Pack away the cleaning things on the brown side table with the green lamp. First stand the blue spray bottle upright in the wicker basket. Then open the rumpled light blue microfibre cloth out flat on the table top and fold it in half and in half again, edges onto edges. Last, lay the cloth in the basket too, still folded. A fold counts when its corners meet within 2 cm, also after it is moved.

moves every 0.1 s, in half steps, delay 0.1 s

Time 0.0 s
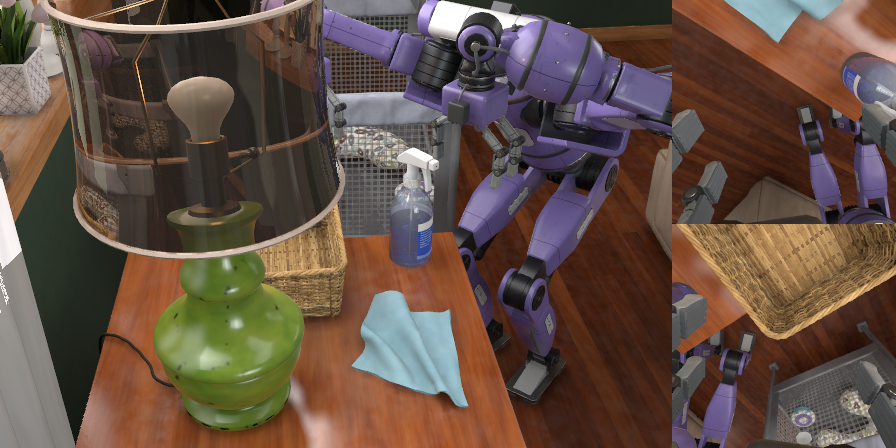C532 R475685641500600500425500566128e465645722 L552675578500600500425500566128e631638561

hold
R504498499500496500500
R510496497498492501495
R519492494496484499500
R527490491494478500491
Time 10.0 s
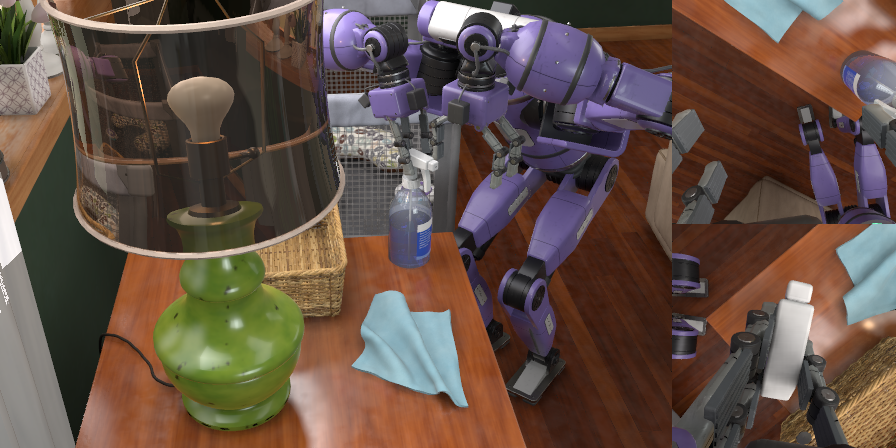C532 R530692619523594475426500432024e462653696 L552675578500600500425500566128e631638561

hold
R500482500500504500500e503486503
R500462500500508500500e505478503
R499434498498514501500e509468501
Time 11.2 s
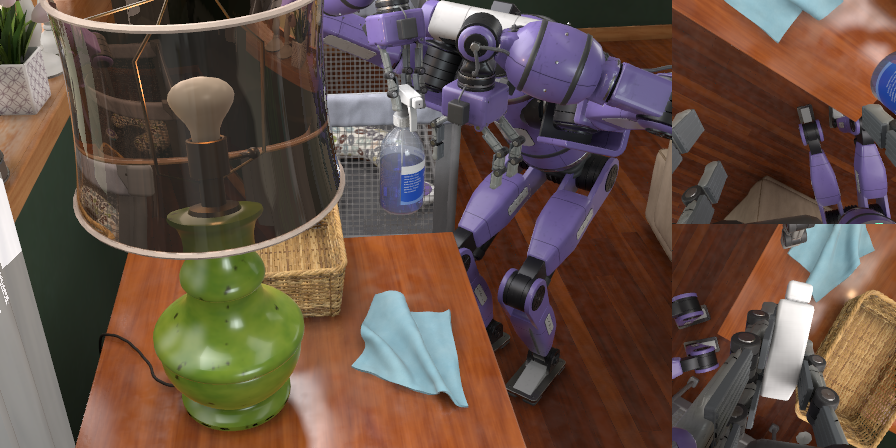C532 R523655614512594469406501465024e469635692 L552675578500600500425500566128e631638561

R408492450499532503500e500502494
R406498450499532503500e500504487
R406498450498532501500e501504485
R408498448500532500500e504502480
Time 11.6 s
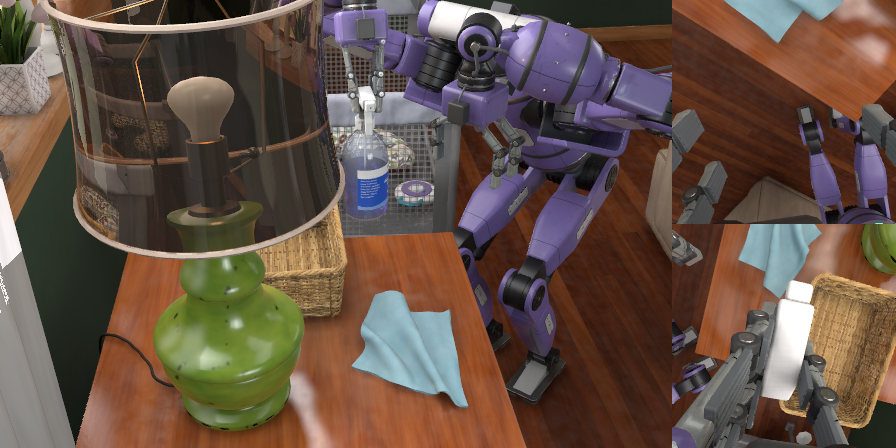C532 R503652603504594466401500490024e469635690 L552675578500600500425500566128e631638561

R408498448500532500500e506500473
R408498450499534503500e507500470
R411500451499532503500e509500470
R423510457499526503500e507504470
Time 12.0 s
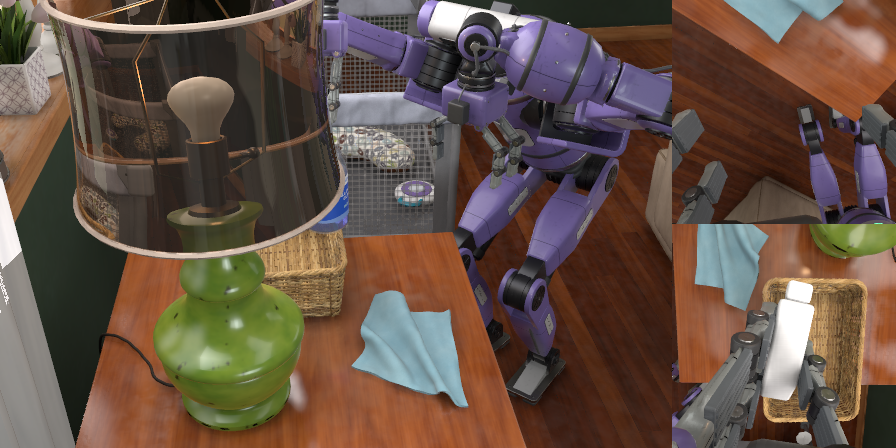C532 R482652592496594467401501515024e470636684 L552675578500600500425500566128e631638561

R441520466499520503500e503508482
R469528483498512501500
R492524496
R501514502
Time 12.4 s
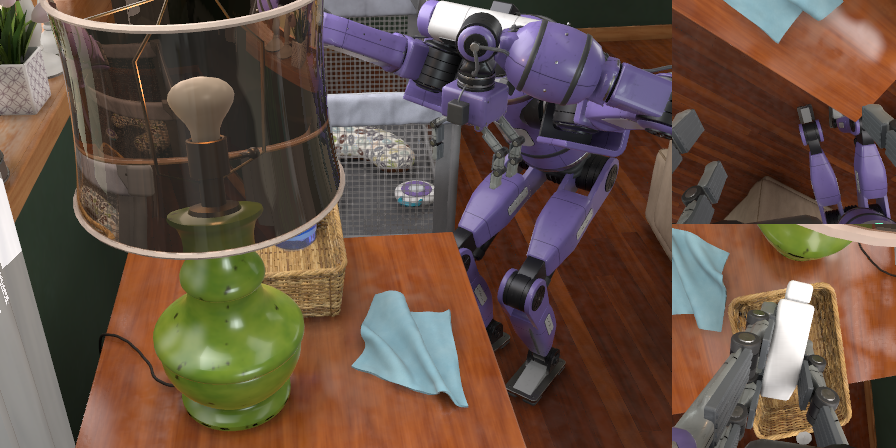C532 R469657585490594467405500530024e471637680 L552675578500600500425500566128e631638561

hold
hold
R503496501
hold
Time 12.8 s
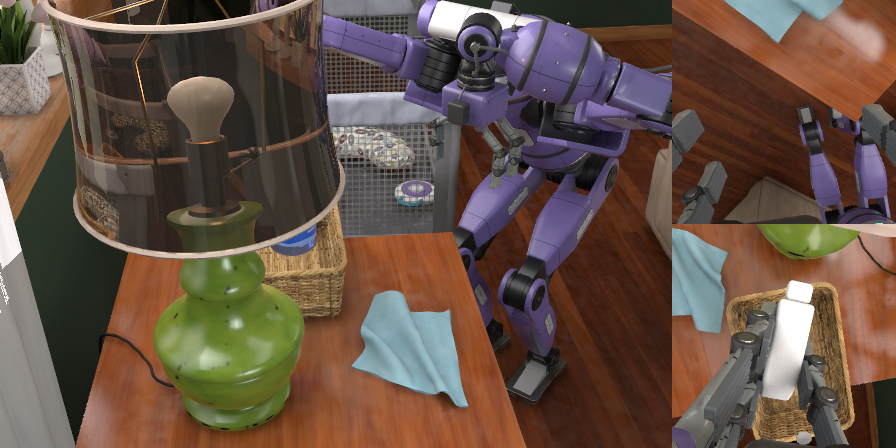C532 R469659585490594467405500530024e470638681 L552675578500600500425500566128e631638561

hold
hold
R500510500
R500526500
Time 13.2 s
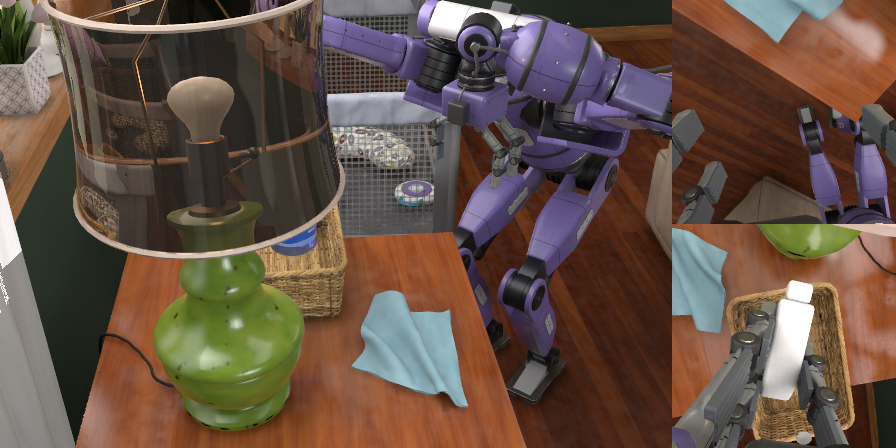C532 R469659585490594467405500530024e470639681 L552675578500600500425500566128e631638561

R501544502
R503556501
R501570502502500499500e486528515
R501574502e487526513
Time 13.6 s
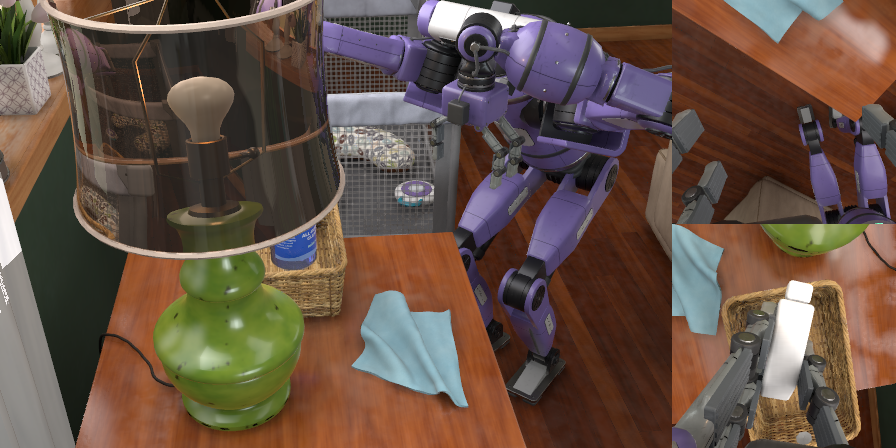C532 R469670585489594467405500530024e467643683 L552675578500600500425500566128e631638561

R501564502e490520514
R503548501
R503534501
R501524502
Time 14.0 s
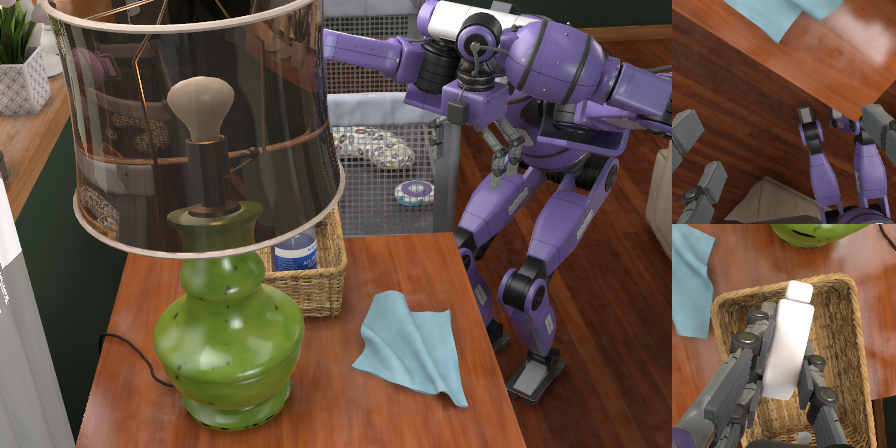C532 R469685585490594467405500530024e465648686 L552675578500600500425500566128e631638561

R501518502
R501516502500500500526
R500508500
hold
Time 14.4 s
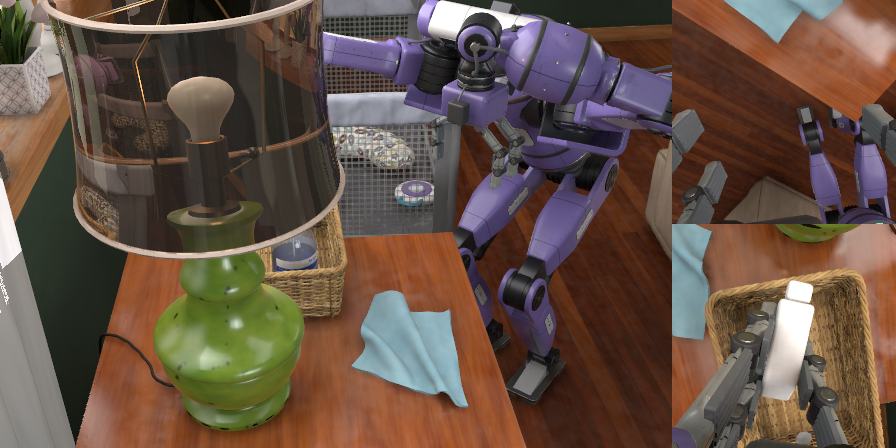C532 R469690585490594467405500530024e464651686 L552675578500600500425500566128e631638561

hold
hold
hold
hold
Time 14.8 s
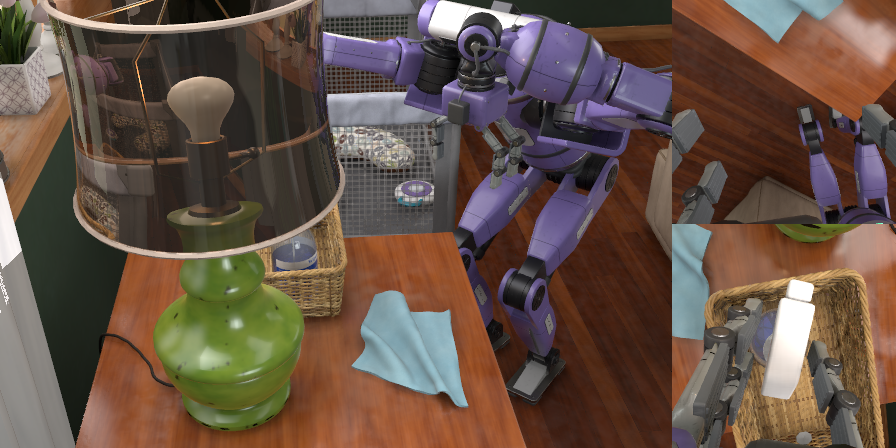C532 R469690584490594467405500530050e464651686 L552675578500600500425500566128e631638561

hold
R502484506
R504466513
R507442521
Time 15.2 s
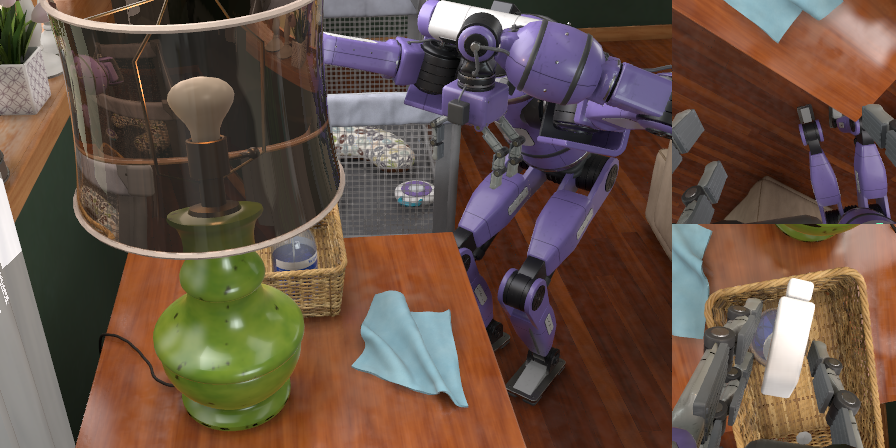C532 R469689585490594468405500530050e464651686 L552675578500600500425500566128e631638561

R512428524
R533428517504496499500e513464496
R556442503508494499500 L499502498500500500496
R577474484510492499500 L500510487500496500500
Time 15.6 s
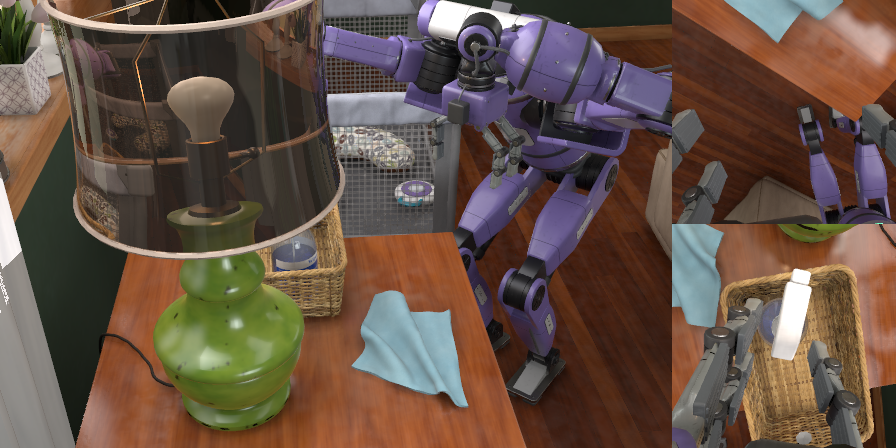C532 R473675590491594468404500529050e465645688 L552675578500600500425500566128e631638561

R590504467514488498500 L497522472500490500487
R595522461516488497500e531488425 L494534456500486500500
R595526461514488498500e533492426 L492544442500482500480
R591534464512488498500e533496433 L491554432500478500500
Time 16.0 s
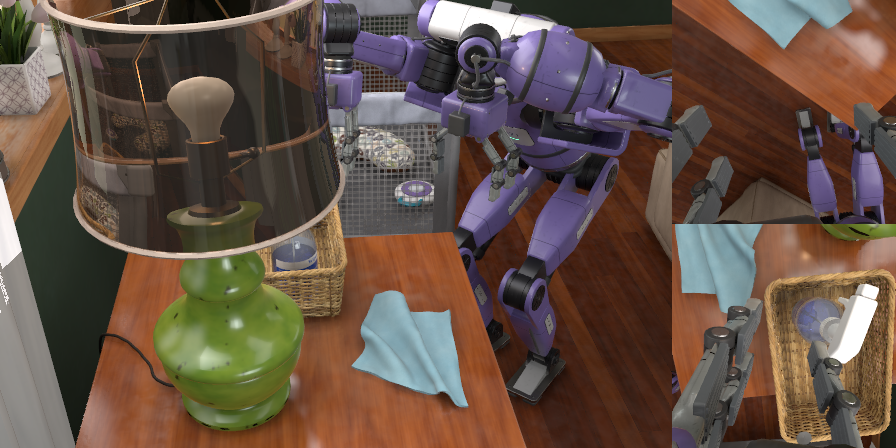C532 R491674584494597477402499521050e471641674 L551679573500600500421500561115e632640561

R588544466512488498500 L489560426500474500485
R583554465512490498500 L490562421498474501500
R578562469510492497500 L491562419498474501485
R571570471508492498500 L491562421499474503500
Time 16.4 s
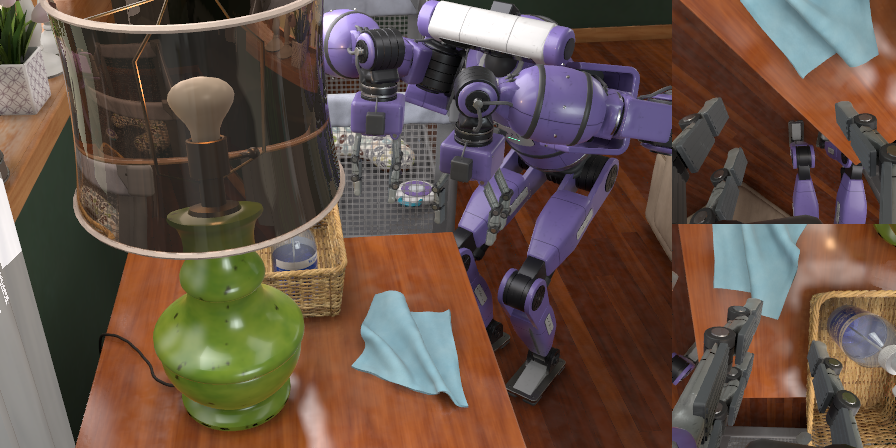C532 R511683576496599486401498513050e479642659 L549692556501600501411500545093e632646558

R567574472508492498500 L490562421498474501486e489518493
R564580475508492498500 L490562421498474501500e481514493
R560582477508494498500 L488562422498474501486
R558584477508494498500e533536452 L488562422498474501500
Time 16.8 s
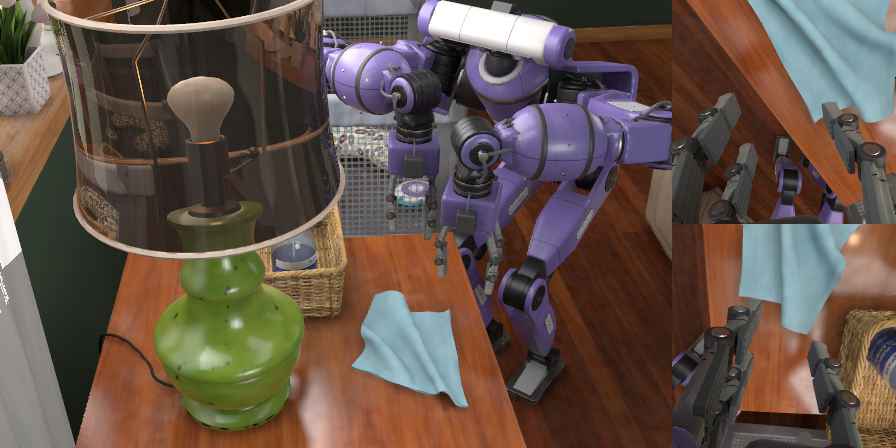C532 R527699570498600493400499506050e485649647 L547706539501600501404500527072e629651557

R557580475506494498500e536532455 L488560424498474501489
R550574480504494499500 L491554432498476501500
R543562484504494499500 L491544444499482503496
R530546488 L493534458498486501500
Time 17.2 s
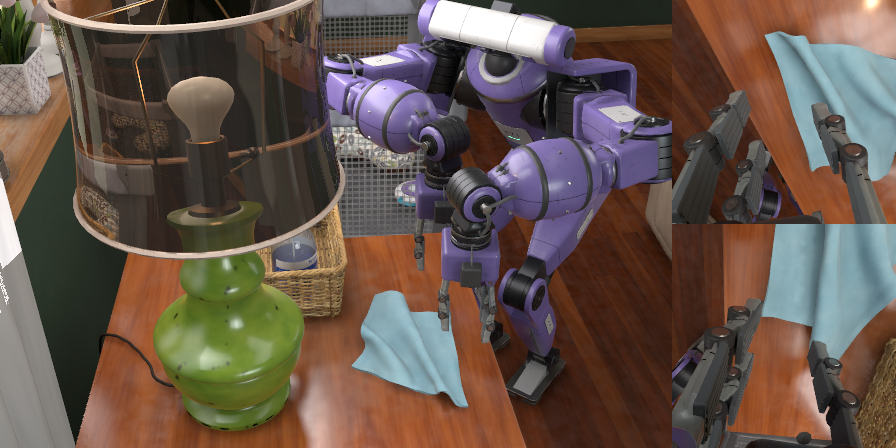C532 R539717565499600498400500502050e493657637 L545719522501600501400501507053e622656555

R520528491502498499500 L495520472498490501500
R510512497 L496508489
hold
L500500500
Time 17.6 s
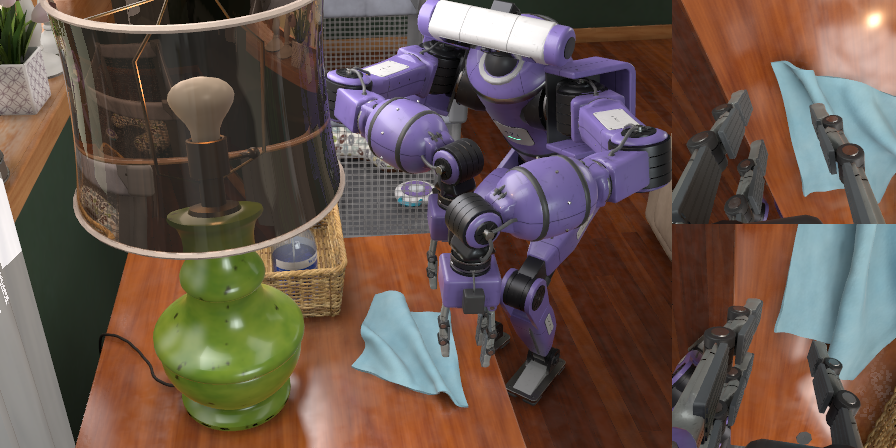C532 R544725563500600500400500500050e497661633 L544725516500600501400500500050e619659554

hold
R500502500 L500502500
R500516500 L500514500
R498532501 L499532498
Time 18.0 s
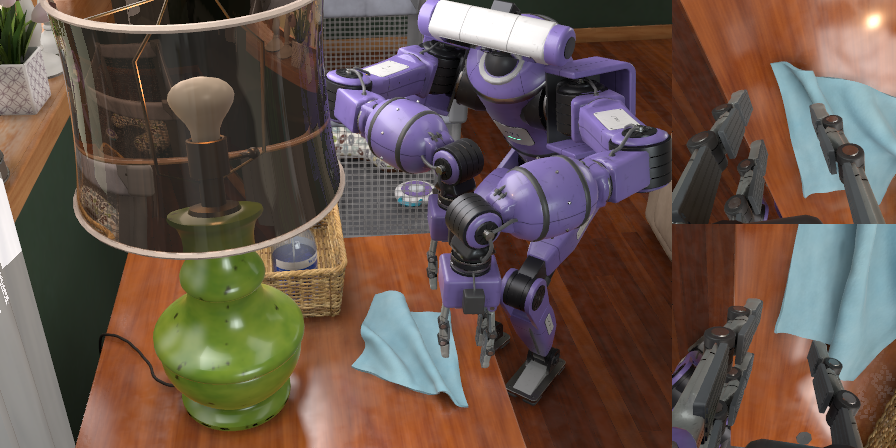C532 R544726563500600500400500500050e496662633 L544726516500600500400500500050e619659554

R498552501e496522499 L497552499
R497566499e496528499 L497566499
R499566498 L500568500
R499560498 L500560500
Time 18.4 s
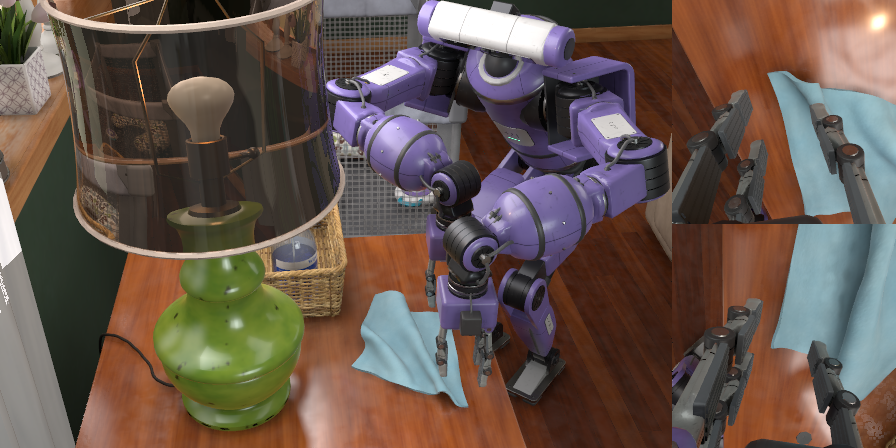C532 R544737563500600500400500500050e496667632 L544737515500600500400500500050e618663553

R500546500 L500544500
R498532501 L500530500
R501514502 L500516500e498500501
R501504502
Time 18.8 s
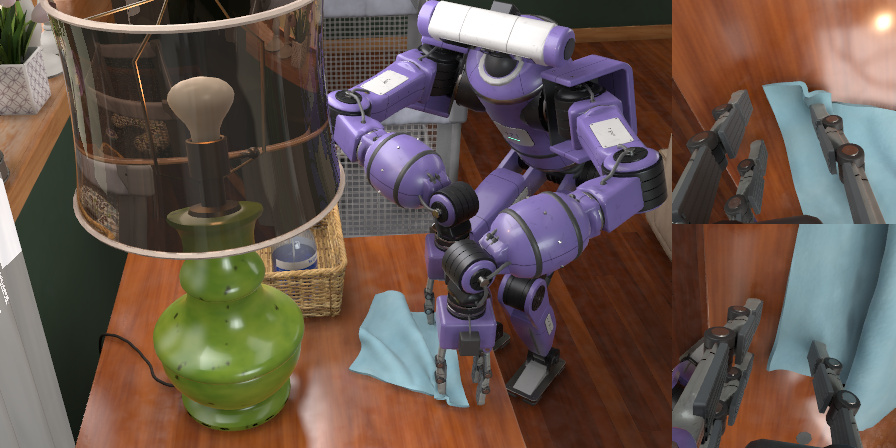C532 R544747563500600500400500500050e496673632 L544746515500600500400500500050e617667553

R500500500
hold
hold
hold
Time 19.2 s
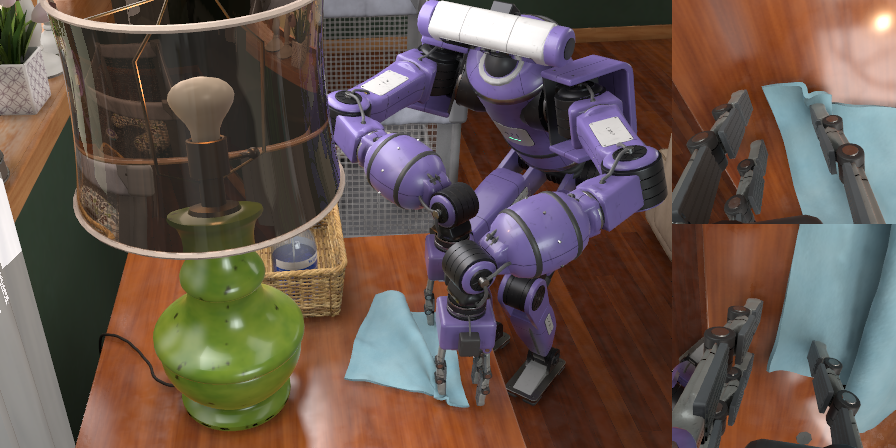C532 R544747563500600500400500500050e496673632 L544746515500600500400500500050e617667553

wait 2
R500504500 L500504500
R500506500 L500506500
R500506500
R500506500500498500483 L502506499500498500483
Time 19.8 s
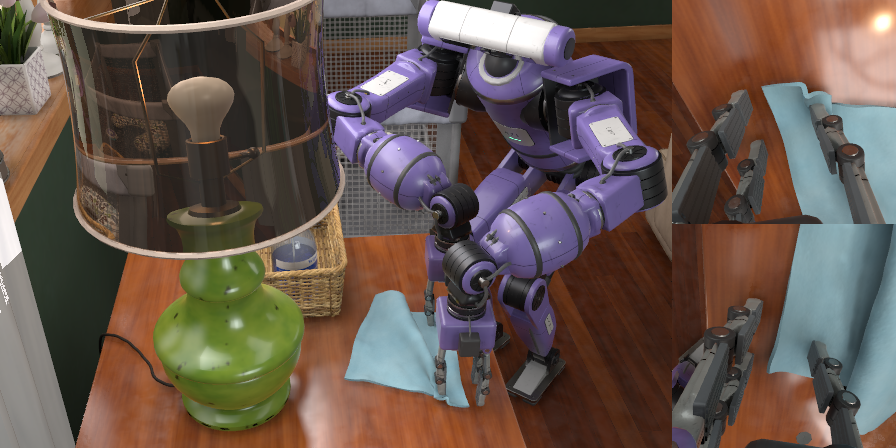C532 R544747563500600500400500500050e496673632 L544746515500600500400500500050e617667553

R497506499 L500506500
R497504499500500500466 L498506501499500498467
R496504499 L497506499
R498504501499500498460 L497504499499500498460
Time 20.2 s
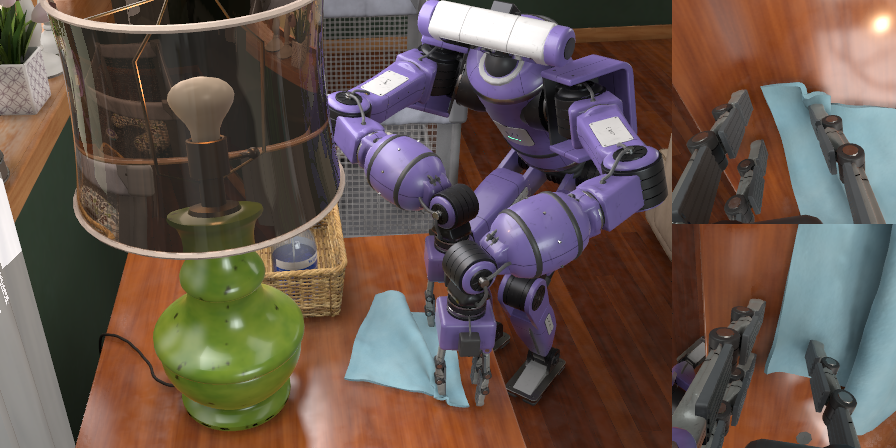C532 R543747563499600500400499500030e496674632 L543746515499600500400499499043e617667553

R498506501499500498490 L500506500499500498460
R497504499502500499494 L500506500501500497490
R500502500 L501504497502500499495
R503504501500500500500 L501504497500500500500
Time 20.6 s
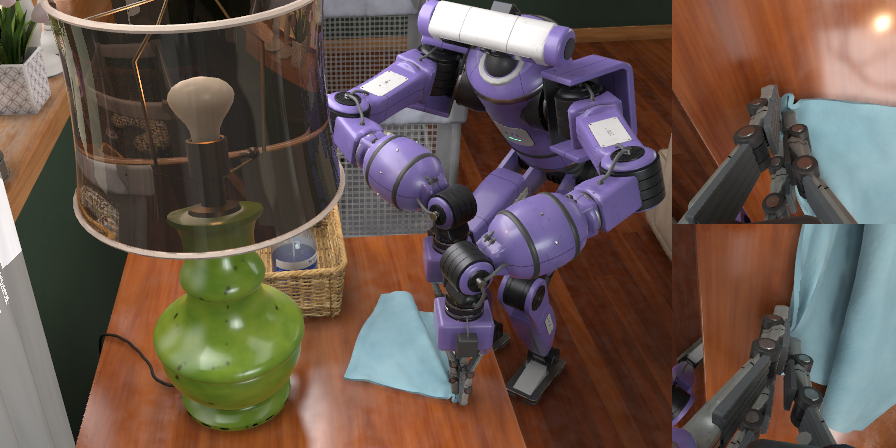C532 R543748563500600500400500499005e496674632 L543747516500600500400500499000e617668553

R503506501 L504504499
R500508500500500500490 L504506499
R502506499502500499494
R504504501 L506506498
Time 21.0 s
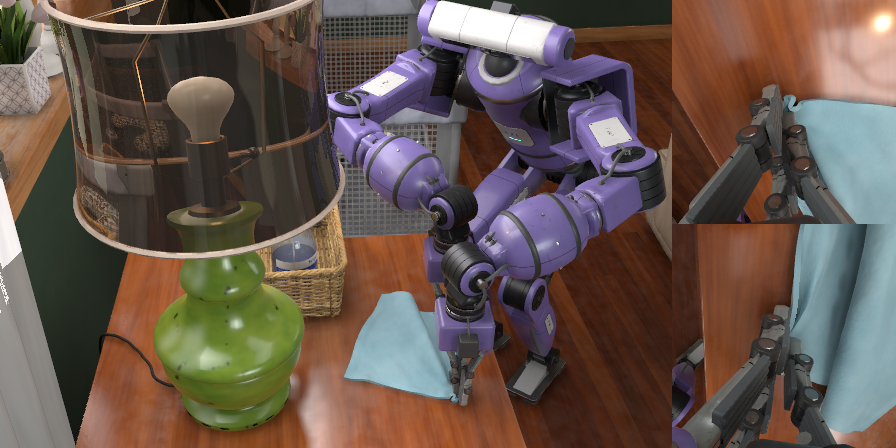C532 R543748563500600499400500499003e496674632 L543747516500600500400500499000e617668553

hold
hold
hold
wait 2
R498488501 L499490496
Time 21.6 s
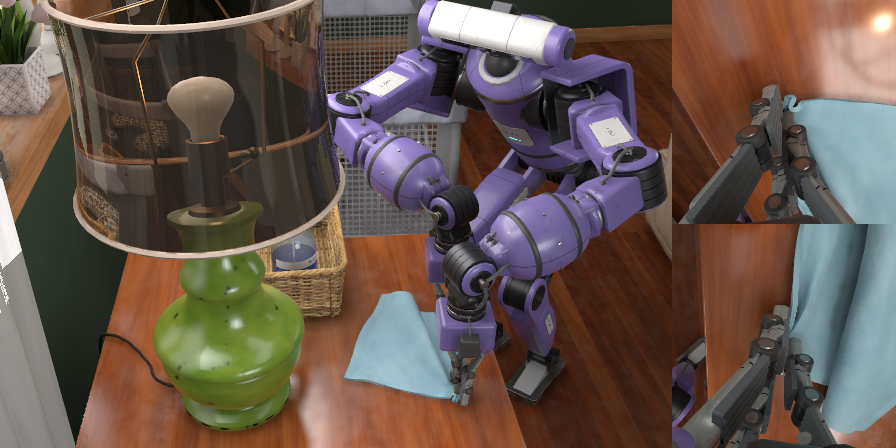C532 R543748563500600500400500499004e496674631 L544747516499600500400499499000e617668553

R492470502 L492472496
R484448501 L484450497
R475432500501500502500 L476432497499500503500
R459422496499498511500e498448507 L460424492499498509500
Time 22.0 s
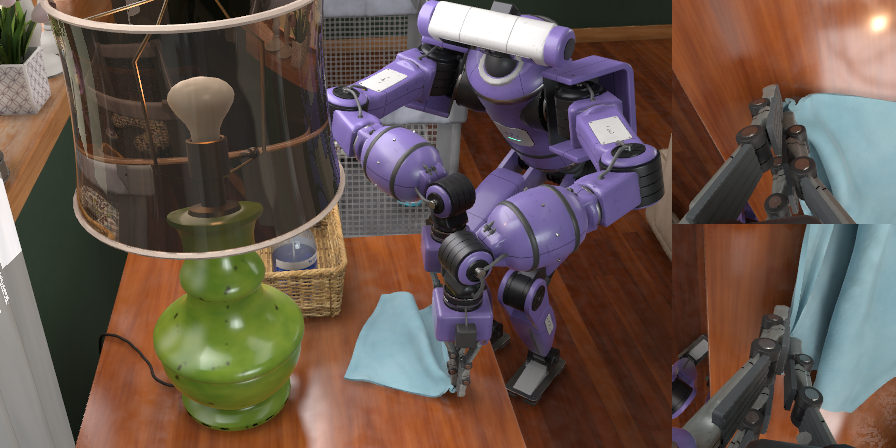C532 R541739563500600500400500499003e495671633 L541740515500600500400500499000e616666553

R445422492499498517500e504442505 L446422488499498517500
R433424488501498523500 L437424487497498524500
R429430487500498527500 L432428486498496526500
R426432486500498527500 L432430484498496528500e480484504
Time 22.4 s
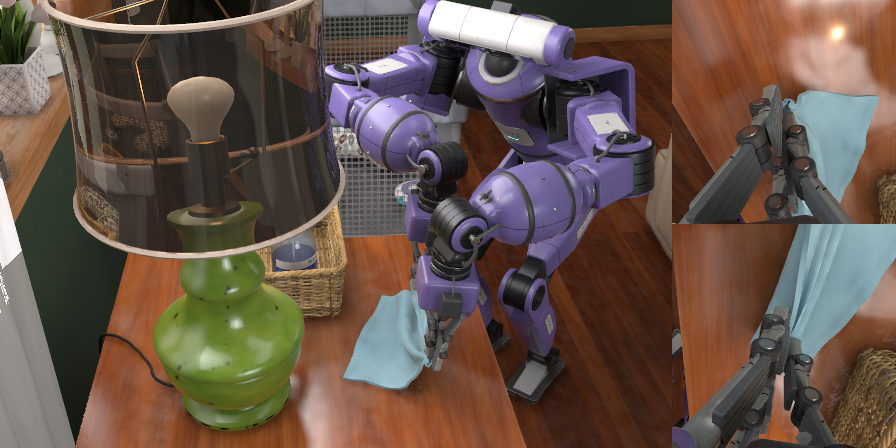C532 R528722561486599499401486498003e495660634 L529723513486599499401486498000e612662554

R424432485500496527500 L430430485498496528500e479480507
R424430485498496528500 L431430487498496528500
R426430486499498530500 L431430487497496528500
R426432486499498530500e516462503 L430430485497498528500
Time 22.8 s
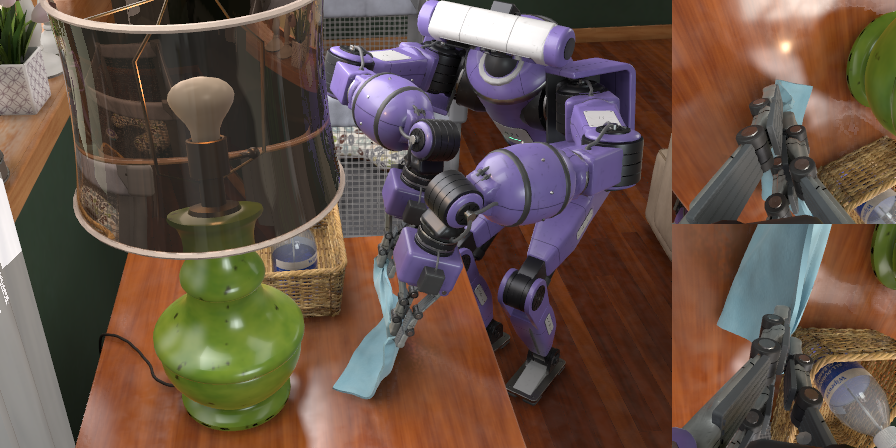C532 R511707557466594498406466496003e497650635 L514707510466594498406465496000e607658555

R428434485498496528500e517462501 L432432484498498526500
R435438487500498525500e518466503 L439440488499496523500
R446450490500498521500e513476502 L451452491498496521500
R462464491499498517500e507486502 L465462490497498516500
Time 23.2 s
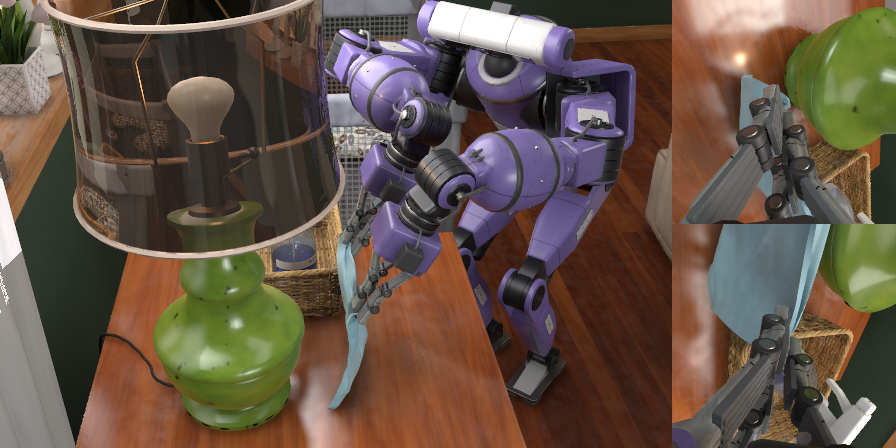C532 R497693554449586497414449494003e500643636 L500693507449586497414449494000e599657557

R473476494499498511500 L477476495499498509500
R484490497500500506500 L487490498499498504500
L496498499499500503500
hold
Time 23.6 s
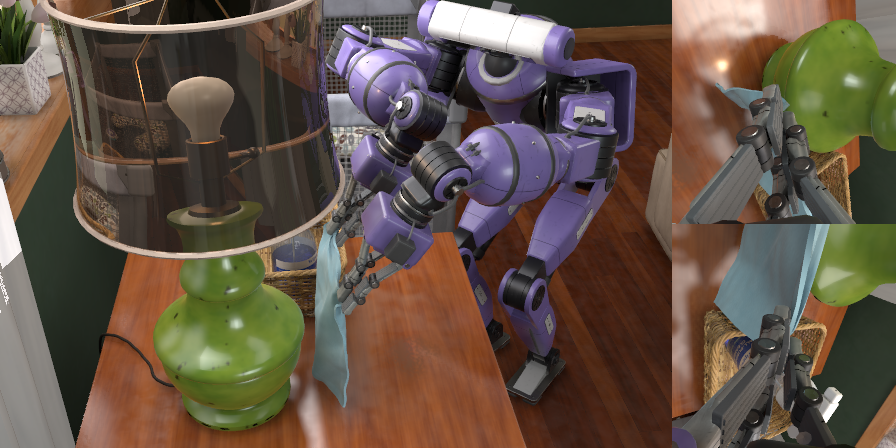C532 R492688553443582496418443494003e501640636 L495689506444583496418444494000e596656558

hold
hold
hold
hold
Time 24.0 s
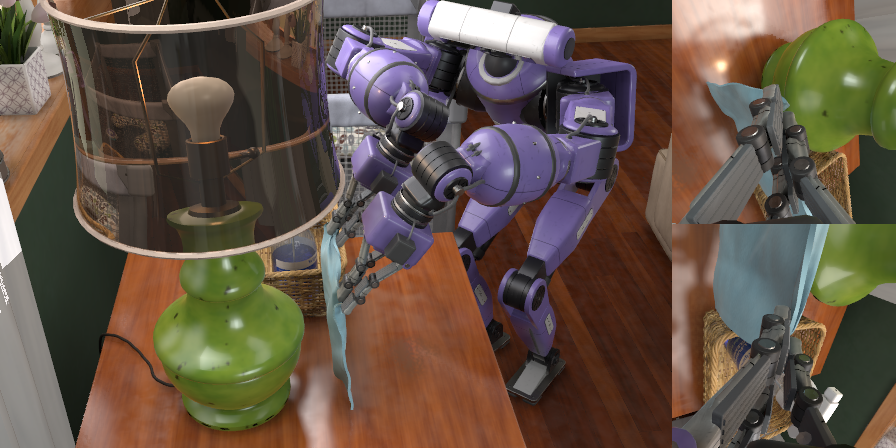C532 R492688553443582496418443494003e501641636 L495689506443582495418443494000e597656558

hold
hold
hold
hold
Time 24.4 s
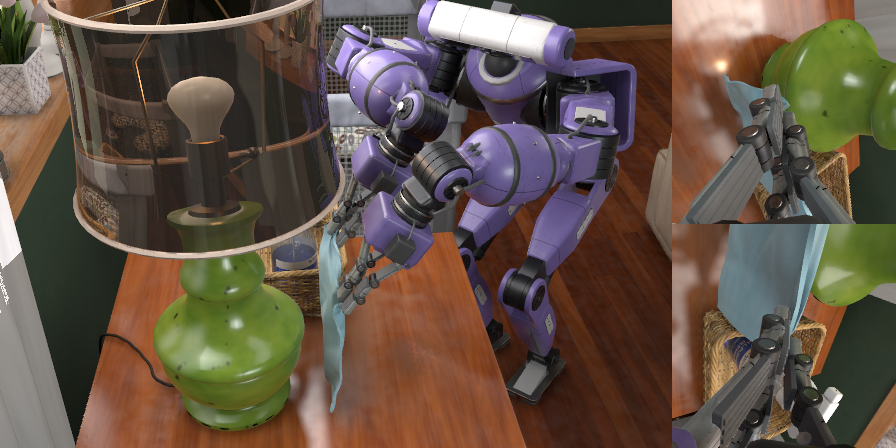C532 R492688553443582496418443494003e501641636 L495689506443582495418443494000e597656558

hold
hold
hold
hold
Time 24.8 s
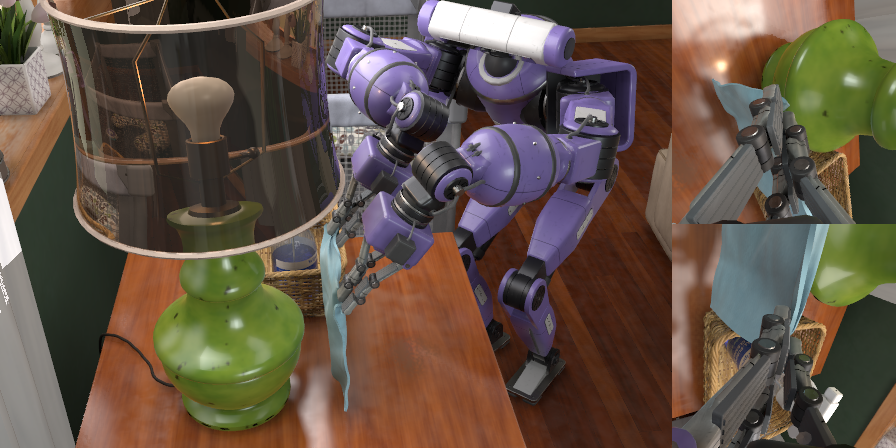C532 R492689553443582496418443494003e501641636 L495689506443582495418443494000e597656558

hold
hold
hold
hold
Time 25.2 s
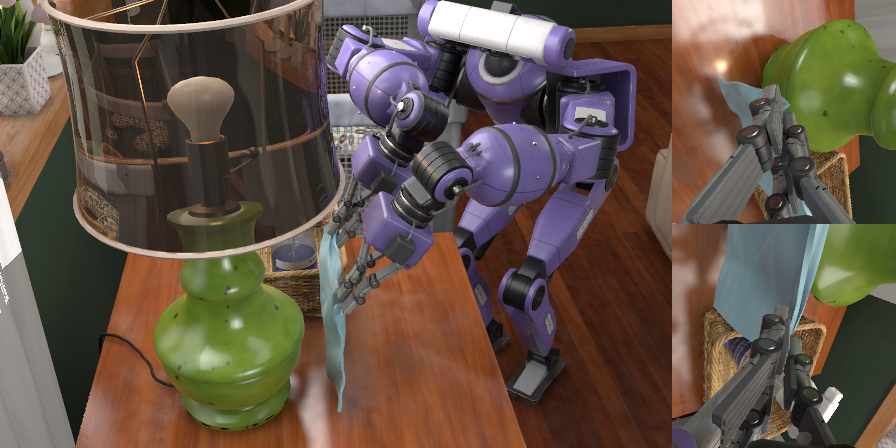C532 R492689553443582496418443494003e501641636 L495689506443582495418443494000e597656558

hold
hold
hold
hold
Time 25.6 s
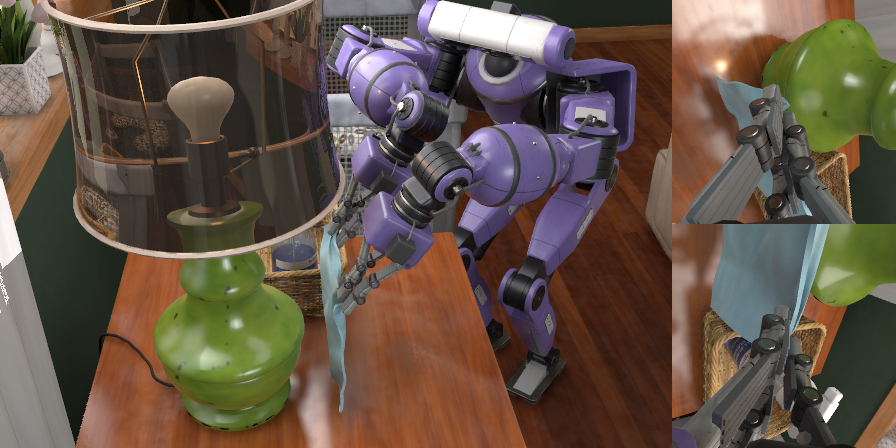C532 R492689553443582496418443494003e501641636 L495689506443582495418443494000e597656558

hold
hold
hold
hold
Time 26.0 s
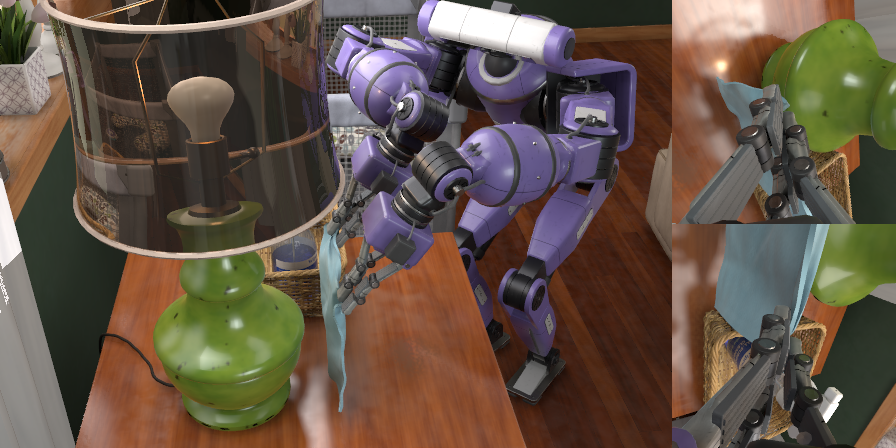C532 R492689553443582496418443494003e501641636 L495689506443582495418443494000e597656558

hold
hold
hold
R503502501 L502502499
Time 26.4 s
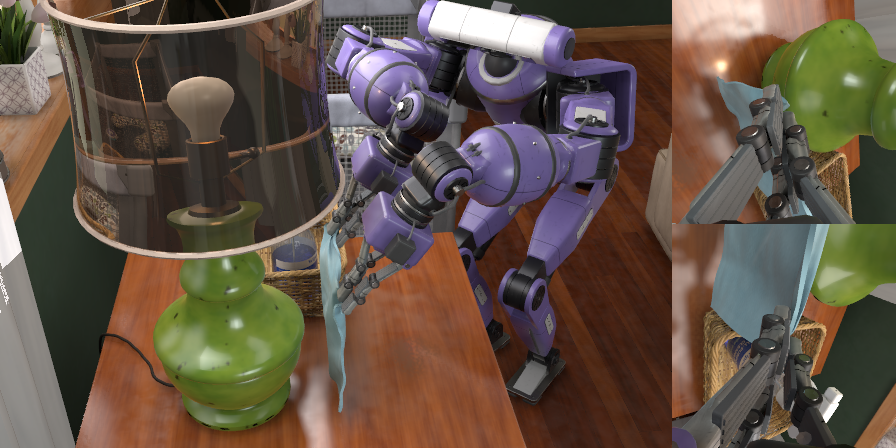C532 R492689553443582496418443494003e501641636 L495689506443582495418443494000e597656558

R513514502499500498500 L513514500
R526528502 L527528500501500497500
R540544502501500496500 L542544501501500496500
R553556502502500493500 L553558502500500494500
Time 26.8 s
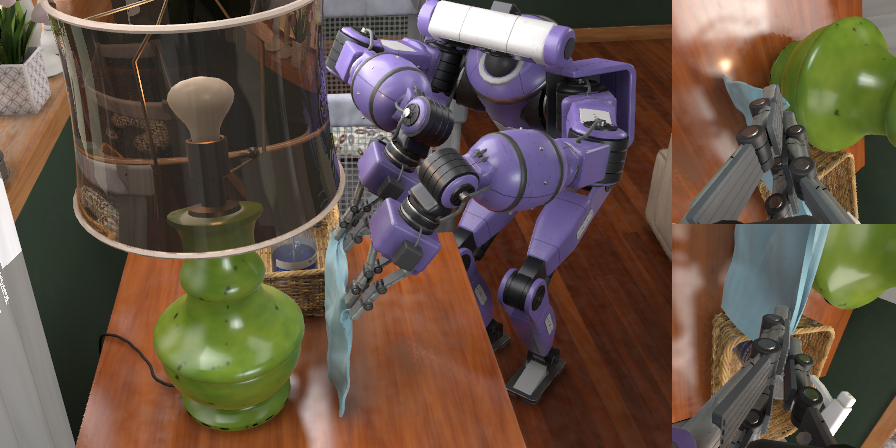C532 R496693554444583495417444494003e501642636 L499693507444583496417444494000e600657557

R558562504 L559564502500500494500
R561566506501500496500e510522484 L562566503502500493500e565516492
R561566506500500494500e512522484 L564566505502500493500e563514494
R561564506501500491500e512528484 L564566503500500494500e560516496
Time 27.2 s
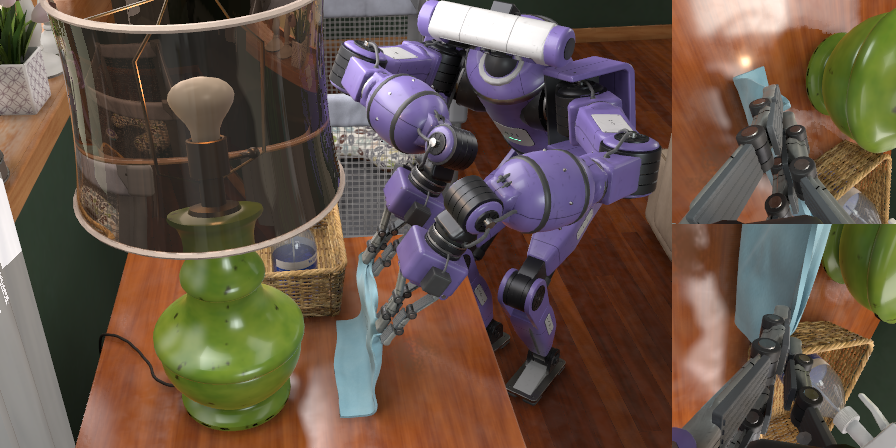C532 R509707555448585496415447494003e503647633 L512707507448585496415448494000e614661554

R560566504501500491500e515532481 L562568503500500494500e554512497
R560566504500500494500 L562568503502500493500
R561566506500500494500 L564566503502500493500
R561564506502500493500 L564566503502500493500
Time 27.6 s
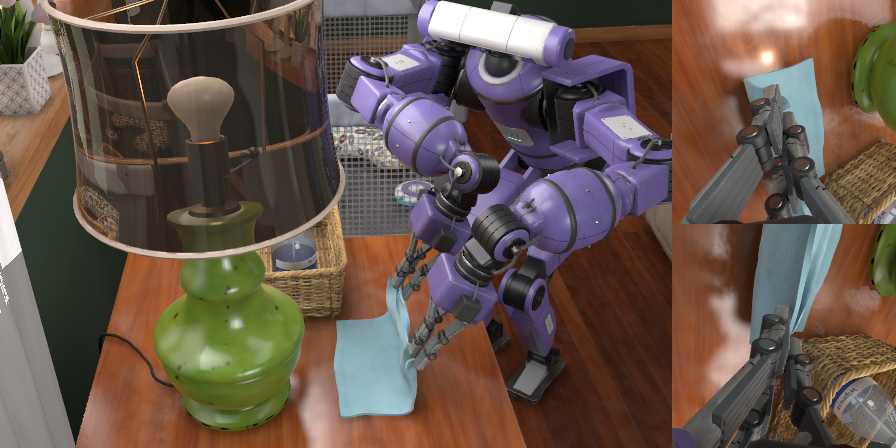C532 R524723556453588496412452493003e507656627 L527723509453588496412453494000e629665554

R561566506502500493500 L562566503502500493500
R560564504500500494500 L562564503500500494500
R556556503500500494500e524528484 L558558503500500494500
R550546505 L551548502
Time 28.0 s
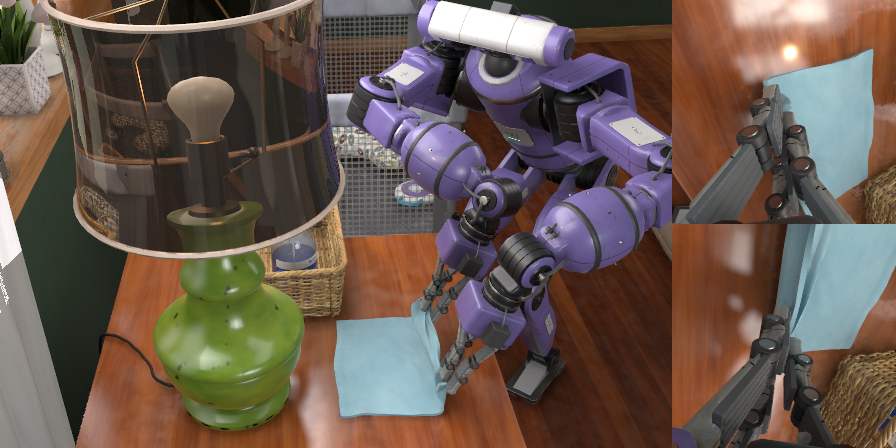C532 R537737557457590497410457493003e512664623 L541737509457590497410457494000e639668555

R545536504501500497500 L547538504501500497500
R544530505 L547530502
R539522502499500498500 L539522502499500498500
R530514503499500498537 L530514501499498498540
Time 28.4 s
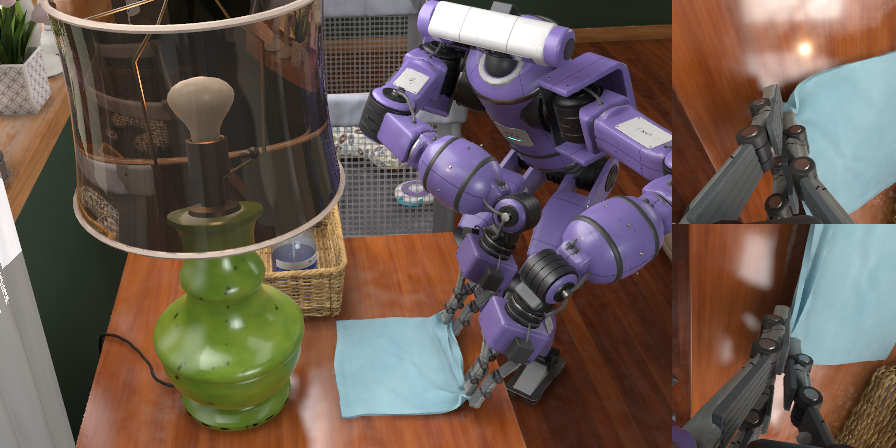C532 R546744558458591497410458493003e517667621 L550744510458591497410458493000e644669556

R515506501500500500500 L516506499
R504502501 L506502500500500500500
hold
hold
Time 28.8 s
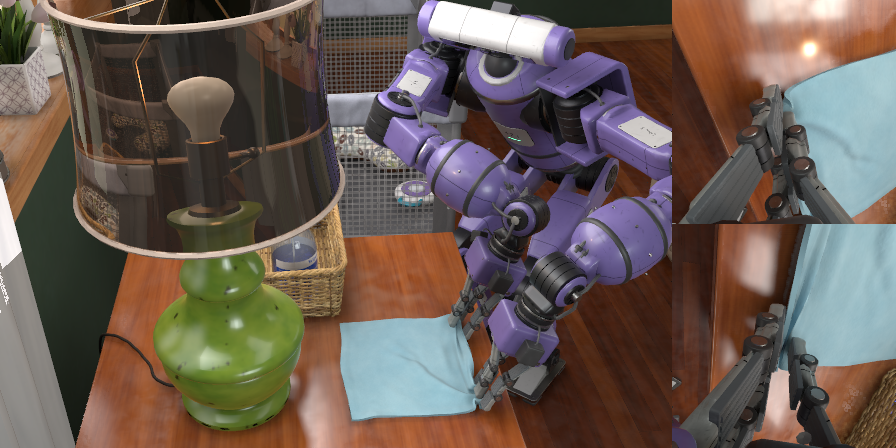C532 R549745558458591497410458493027e519669620 L553745510458591496409458493002e647669557

hold
hold
hold
L500502500
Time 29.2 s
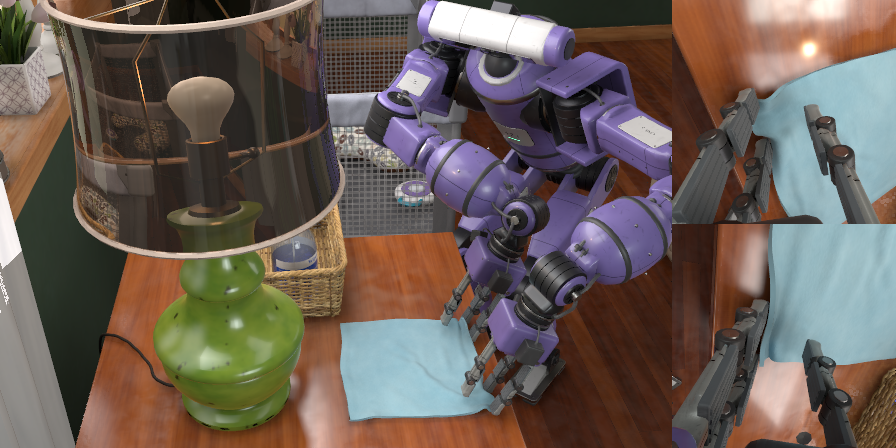C532 R549745558458591497410458493040e519669620 L553745510458591496409458493040e647669557

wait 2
R506486500 L506488500
R513472500499500498500 L511474501
R516462503499500492500 L516462503501500491500e503478503
R514460506501500483500 L516458503501500483500
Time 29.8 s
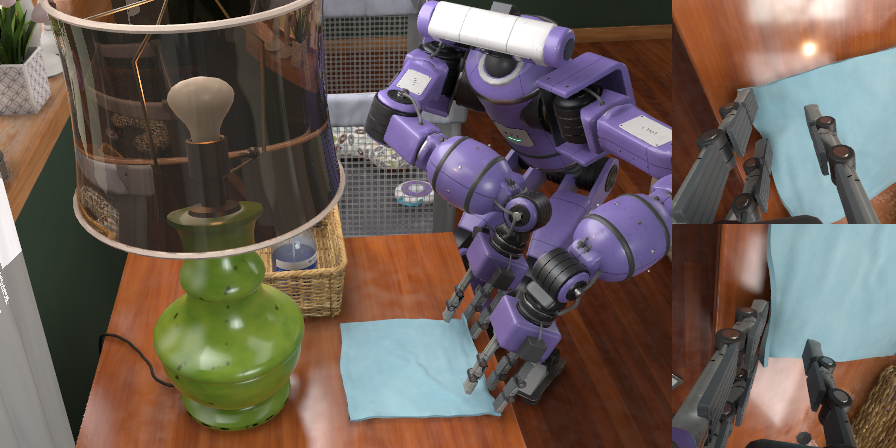C532 R550742558458591497409458493040e519667620 L554742510458591497409458493040e649668557

R510466505503500476500 L509464501501500477500
R508474506503500470500 L507476502503500470500
R504478505502500468500 L503480503504500467500
R500480506503500470500e456502520 L501480504502500468500
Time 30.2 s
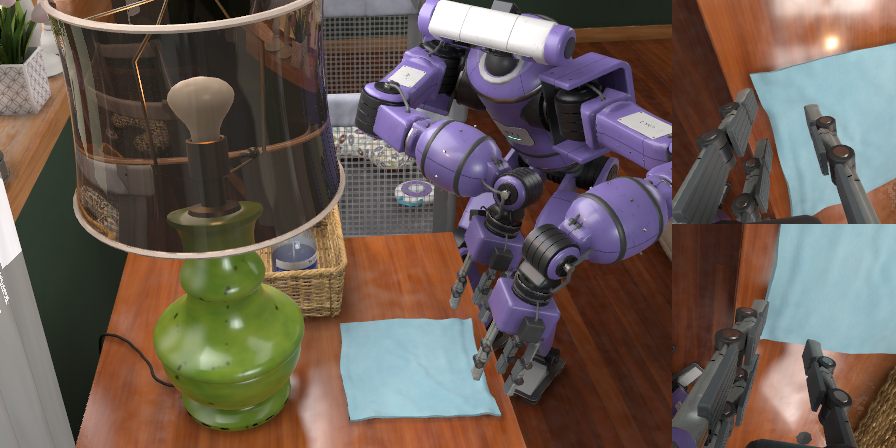C532 R553734559475597498404475493040e513665623 L557735511474597498404474493040e644664556

R502484508502500472500e462502519 L501482504502500472500
R502488506503500476500 L501486502501500477500
R501492502501500485500 L501490502501500483500
R501496502501500491500 L501494502500500487500
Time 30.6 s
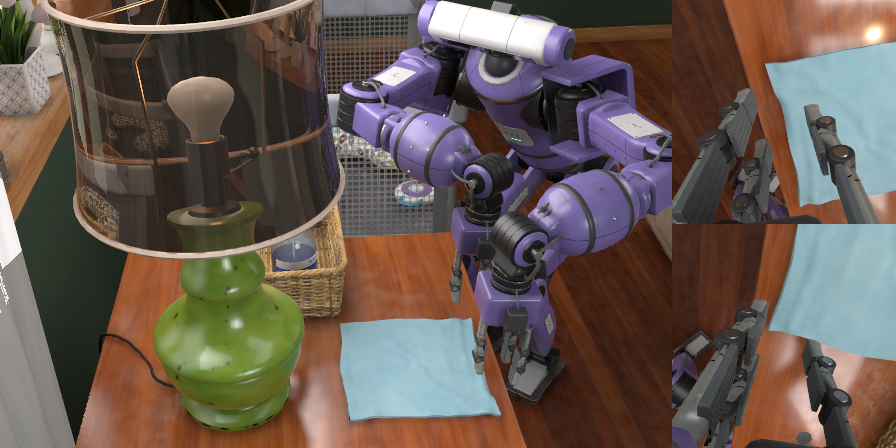C532 R553730561496600500400496492040e504666627 L557731512495600500400495493040e633663554

R501496502501500496500
hold
hold
hold
